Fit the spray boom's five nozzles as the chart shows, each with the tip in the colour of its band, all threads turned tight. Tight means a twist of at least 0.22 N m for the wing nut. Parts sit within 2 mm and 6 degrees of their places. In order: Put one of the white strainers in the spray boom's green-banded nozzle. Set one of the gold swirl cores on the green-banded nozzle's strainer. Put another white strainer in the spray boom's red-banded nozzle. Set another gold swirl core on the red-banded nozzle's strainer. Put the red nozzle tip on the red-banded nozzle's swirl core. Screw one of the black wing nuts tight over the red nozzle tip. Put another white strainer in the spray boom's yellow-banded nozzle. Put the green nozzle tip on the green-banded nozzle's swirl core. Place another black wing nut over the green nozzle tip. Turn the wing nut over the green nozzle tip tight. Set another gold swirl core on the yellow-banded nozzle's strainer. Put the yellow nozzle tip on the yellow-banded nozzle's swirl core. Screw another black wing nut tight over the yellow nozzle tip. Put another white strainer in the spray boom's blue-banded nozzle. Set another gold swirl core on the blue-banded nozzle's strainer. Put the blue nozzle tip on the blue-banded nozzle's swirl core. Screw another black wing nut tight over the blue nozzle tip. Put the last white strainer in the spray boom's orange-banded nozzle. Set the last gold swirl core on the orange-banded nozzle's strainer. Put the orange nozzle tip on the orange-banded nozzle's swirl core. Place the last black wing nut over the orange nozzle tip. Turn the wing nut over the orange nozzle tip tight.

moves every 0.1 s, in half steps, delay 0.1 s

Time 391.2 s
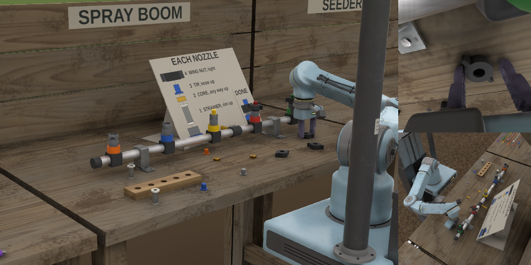C515 R587630734500600500578500563044e647601685

R500498500500500500484
hold
hold
hold
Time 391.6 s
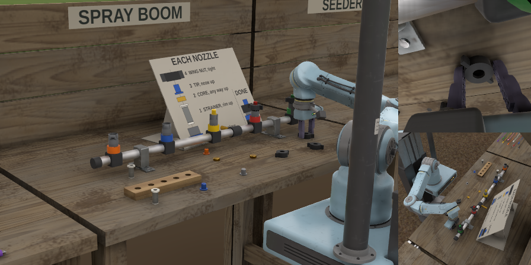C515 R587630734500600500578500563034e647601685

R500498500
R498484499
R494466498500500500490e494472504
R484444492e490454505
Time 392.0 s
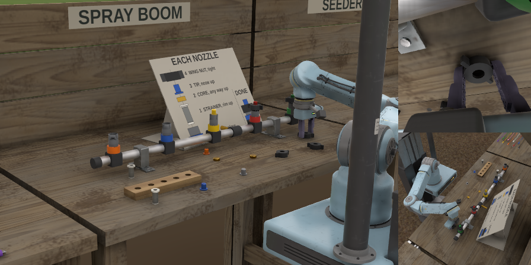C515 R587629734500600500578500563034e647600685

R469428487e483434507
R451422476e471422509
R438424470e463424510
R429432467
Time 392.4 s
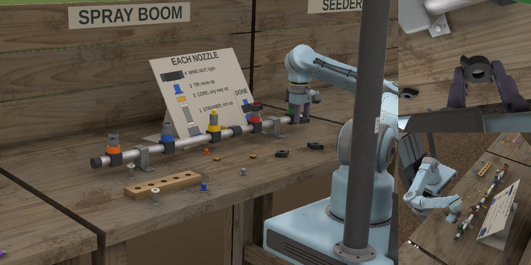C515 R580614731500600500578500563034e643587687

R422438464500498500500
R417448460
R413454457e438448508
R412462456e433458508
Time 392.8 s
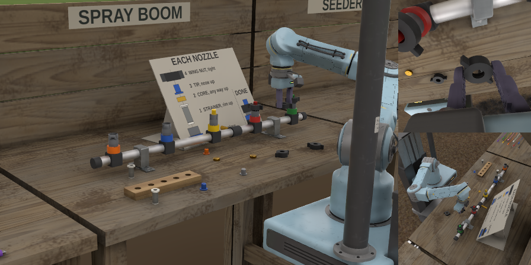C515 R566602724501600500577499564034e632572689

R409468457e432464508
R410474456e430468505
R408480455e427472504
R406484454e423476503
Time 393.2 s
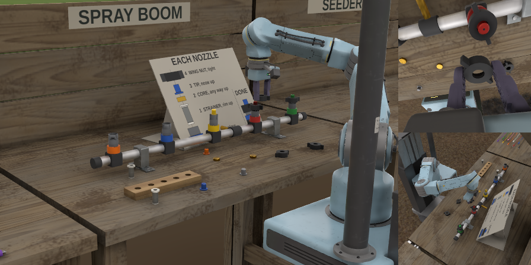C515 R544594714501600500577500564034e618563690

R404490454e419480501
R406496454500498500500e418486499
R410500456e420492497
R420508461
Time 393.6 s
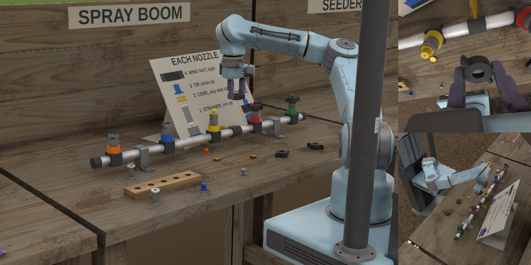C515 R523591704501600500577500564034e600559690

R435512469
R459516479
R477516488
R491510497
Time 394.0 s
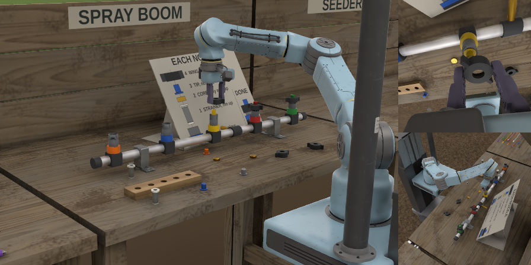C515 R509594697501600500576500564034e587559690

hold
hold
R502500501502500501500
hold
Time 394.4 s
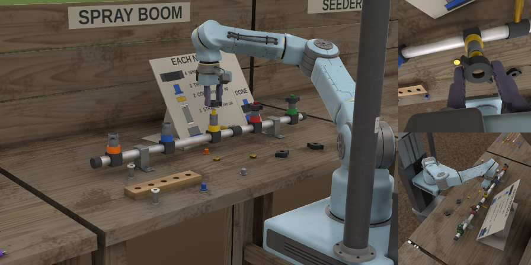C515 R508595697500600499577500564034e586559690

hold
R501506498
R503512499
R503522499
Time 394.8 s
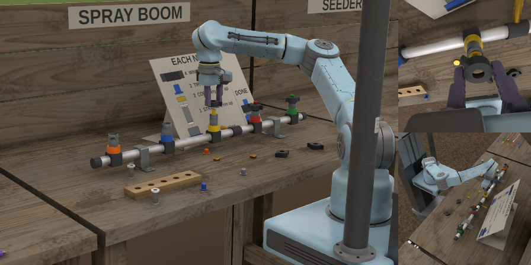C515 R508595697500600500577500564034e586560690

R501526498e501526509
R500524500
R500518500
R500514500
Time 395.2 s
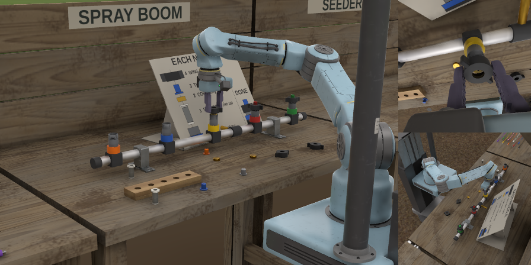C515 R508600696500600500577500564034e587564692

R500512500
hold
hold
R497506501
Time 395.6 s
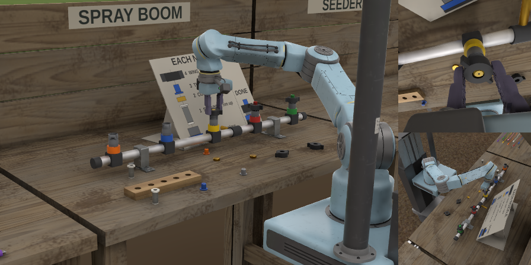C515 R508601696501600501577499564034e587565692

R496504501
R498502499
R501502496
R501500498
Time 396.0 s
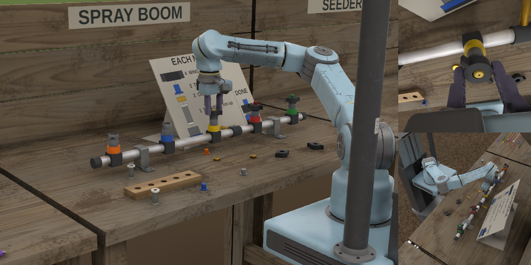C515 R508602696501600500577499564034e587565692

R497500501
R500500500
R503500499
R502498501
